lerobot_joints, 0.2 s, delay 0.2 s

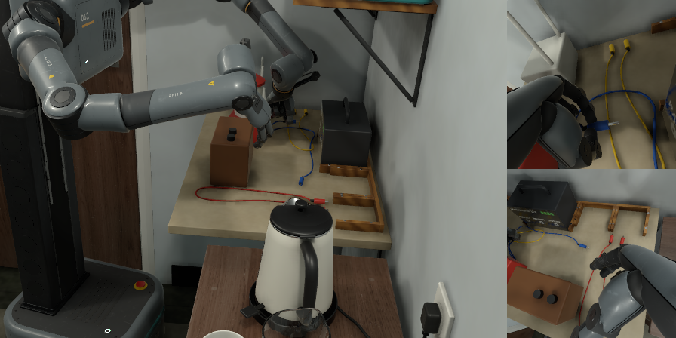R joints 49 51 -29 75 -87 89 -150, 566 -137 232, -57 49 -66, 81 23 -53, 96, tips 17 -13 122, 29 106 123, 6 107 124, -18 107 121. L joints 90 47 -115 66 -83 82 -13, 591 269 57, 24 1 -97, 61 -78 14, 0, tips 17 -35 107, 25 -54 109, 6 -45 64, -14 -43 56. Torso joints 688. Base. Camera 929 -1372 798, -23 85 -48, 96 28 5
{"right_j1.pos": 48.6, "right_j2.pos": 51.0, "right_j3.pos": -29.2, "right_j4.pos": 74.9, "right_j5.pos": -87.5, "right_j6.pos": 89.3, "right_j7.pos": -150.0, "right_grip.pos": 100, "right_thumb_x.pos": 16.8, "right_thumb_y.pos": -13.0, "right_thumb_z.pos": 121.8, "right_index_x.pos": 29.1, "right_index_y.pos": 106.5, "right_index_z.pos": 123.3, "right_middle_x.pos": 5.6, "right_middle_y.pos": 107.4, "right_middle_z.pos": 124.2, "right_ring_x.pos": -18.0, "right_ring_y.pos": 107.1, "right_ring_z.pos": 120.9, "left_j1.pos": 90.2, "left_j2.pos": 46.6, "left_j3.pos": -115.5, "left_j4.pos": 66.4, "left_j5.pos": -82.7, "left_j6.pos": 82.0, "left_j7.pos": -13.3, "left_grip.pos": 0, "left_thumb_x.pos": 17.2, "left_thumb_y.pos": -34.5, "left_thumb_z.pos": 107.2, "left_index_x.pos": 24.6, "left_index_y.pos": -54.1, "left_index_z.pos": 108.9, "left_middle_x.pos": 5.6, "left_middle_y.pos": -44.8, "left_middle_z.pos": 63.6, "left_ring_x.pos": -13.5, "left_ring_y.pos": -42.7, "left_ring_z.pos": 56.3, "t1.pos": 687.8, "forward.pos": 0.0, "left.pos": 0.0, "turn_left.pos": 0.0}

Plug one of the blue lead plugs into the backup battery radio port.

{"right_j1.pos": 48.6, "right_j2.pos": 51.0, "right_j3.pos": -29.2, "right_j4.pos": 74.9, "right_j5.pos": -87.5, "right_j6.pos": 89.3, "right_j7.pos": -150.0, "right_grip.pos": 100, "right_thumb_x.pos": 16.8, "right_thumb_y.pos": -12.7, "right_thumb_z.pos": 121.9, "right_index_x.pos": 29.1, "right_index_y.pos": 105.9, "right_index_z.pos": 123.5, "right_middle_x.pos": 5.6, "right_middle_y.pos": 107.4, "right_middle_z.pos": 124.2, "right_ring_x.pos": -18.0, "right_ring_y.pos": 106.7, "right_ring_z.pos": 121.7, "left_j1.pos": 90.2, "left_j2.pos": 46.5, "left_j3.pos": -115.5, "left_j4.pos": 66.4, "left_j5.pos": -82.7, "left_j6.pos": 82.0, "left_j7.pos": -13.3, "left_grip.pos": 1, "left_thumb_x.pos": 22.8, "left_thumb_y.pos": -52.1, "left_thumb_z.pos": 98.6, "left_index_x.pos": 23.6, "left_index_y.pos": -37.3, "left_index_z.pos": 96.6, "left_middle_x.pos": 5.6, "left_middle_y.pos": -44.4, "left_middle_z.pos": 63.9, "left_ring_x.pos": -13.3, "left_ring_y.pos": -42.0, "left_ring_z.pos": 57.0, "t1.pos": 687.8, "forward.pos": 0.0, "left.pos": 0.0, "turn_left.pos": 0.0}
